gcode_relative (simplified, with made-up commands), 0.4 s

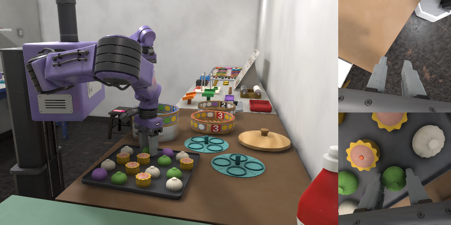R 332 -117 915, 0 0 -100, -68 73 0, 40. L 293 410 1093, 0 1 -100, -99 -15 0, 29. Base. Camera 396 -1025 1303, 1 96 -27, 100 -1 0

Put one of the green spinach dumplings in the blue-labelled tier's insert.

T1 G91 G1 X3.9 Y15.0 Z73.0 A-0.2 B0.0 C-0.5 S37.3
